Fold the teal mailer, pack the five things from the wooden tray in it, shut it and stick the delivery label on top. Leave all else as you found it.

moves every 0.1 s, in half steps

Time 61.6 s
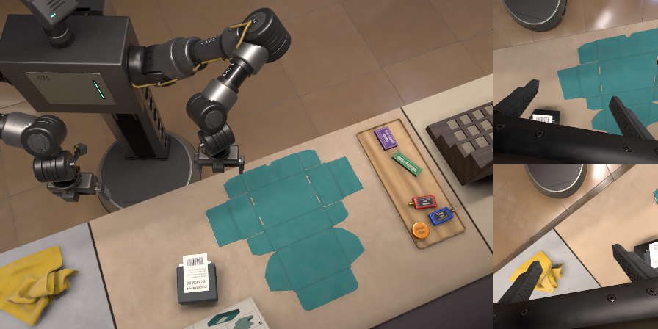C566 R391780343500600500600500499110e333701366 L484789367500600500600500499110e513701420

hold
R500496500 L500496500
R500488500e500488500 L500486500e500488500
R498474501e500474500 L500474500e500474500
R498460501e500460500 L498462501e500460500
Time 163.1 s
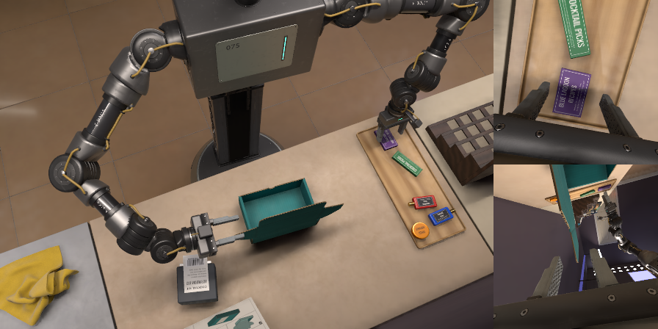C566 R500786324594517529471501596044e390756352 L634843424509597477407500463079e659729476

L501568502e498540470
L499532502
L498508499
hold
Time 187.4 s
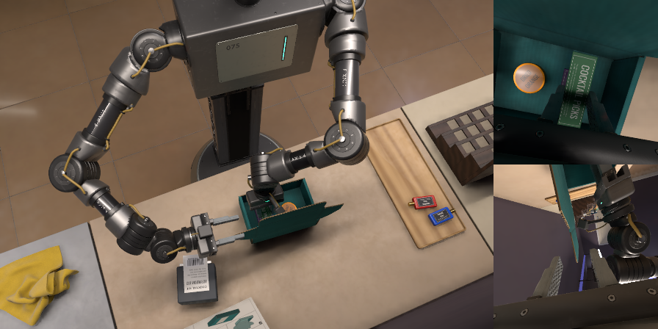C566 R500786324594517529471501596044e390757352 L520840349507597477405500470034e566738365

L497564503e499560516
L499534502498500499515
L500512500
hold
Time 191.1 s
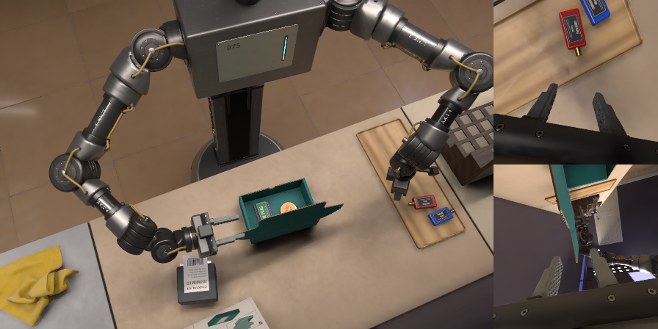C566 R500786324594517529471501596044e390757352 L633826366523597493473500404056e647721407

L631500478501432498500e509498513
L629500479500432500500e501510502
L602502486500446500500e497512497
L554500493
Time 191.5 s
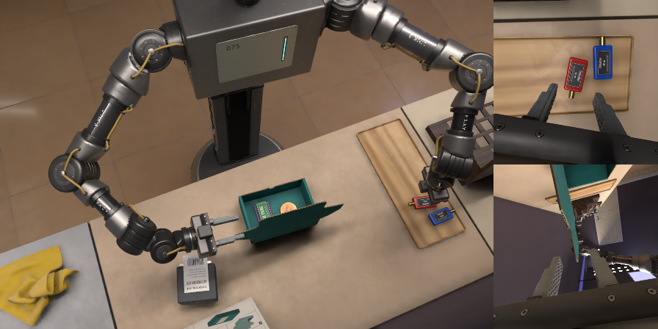C566 R500786324594517529471501596044e390757352 L656826363523597503514500401056e647722408

L515500498499492498500
hold
hold
hold
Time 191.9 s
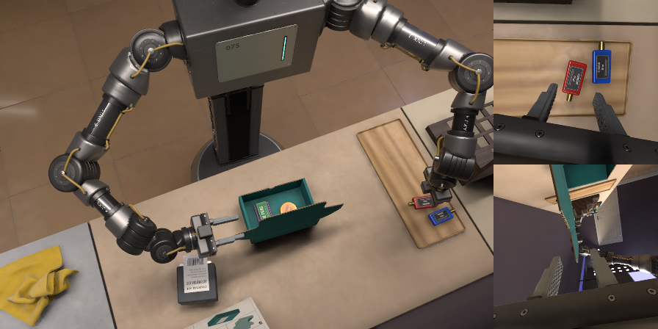C566 R499786324594517529471501596044e390757352 L656826363524597503516499401056e647722408

hold
hold
L500502500
hold
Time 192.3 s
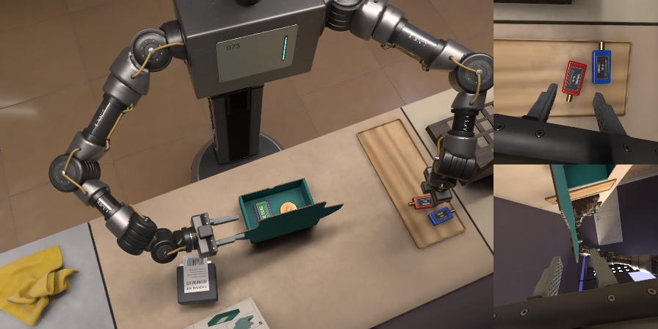C566 R500786324594517529471501596044e390757352 L657827363524597503515499401056e647722408

hold
hold
hold
L502542501
L502584499
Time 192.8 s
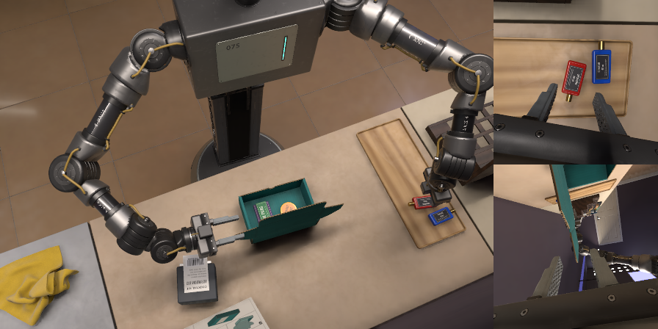C566 R499786324594517529471501596044e390757352 L657829362524597503515499401056e647724407

L502608499e475584484
L501600498
L500572500
L500536500
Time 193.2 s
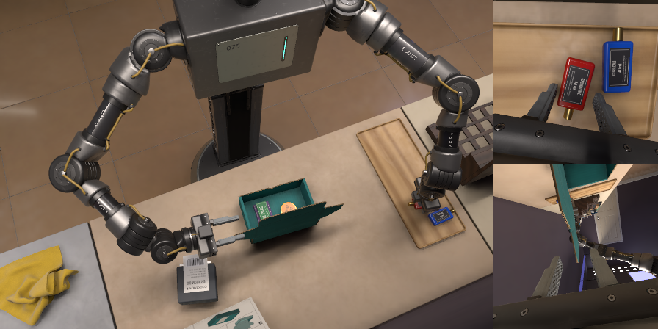C566 R500786324594517529471501596044e390757352 L657848362524597504515500401056e641738404

hold
L499502502
hold
L500500500500500500460
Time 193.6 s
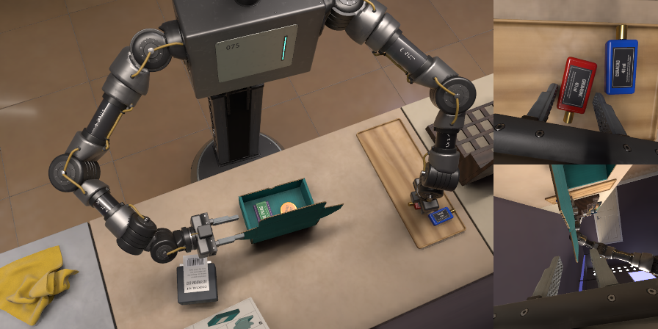C566 R499786324594517529471501596044e390757352 L657850362524597503515499401056e641739404

L500500500500500500460
L500500500500500500460
L500500500500500500460
L500500500500500500490
L500500500500500500490
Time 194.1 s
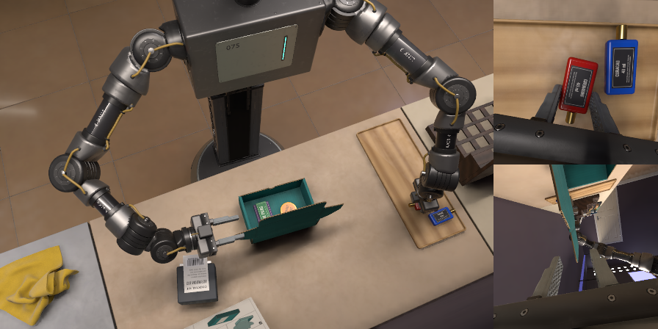C566 R499786324594517529471501596044e390757352 L657850362524597503515500401043e641739404

L500500500500500500490
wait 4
L500454500
L493414502500504500500
L457414506500524500500
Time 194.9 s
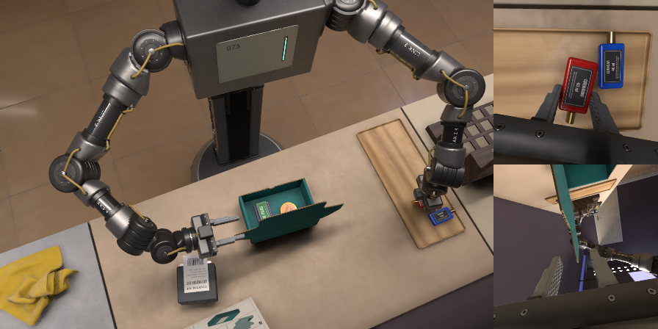C566 R500786324594517529471501596044e390757352 L656839362524597502513499401043e644734406

L412448516502546501500
L382470518502560501500e509468505
L372478519500566500500e500478494
L368480518500568500500e490486483
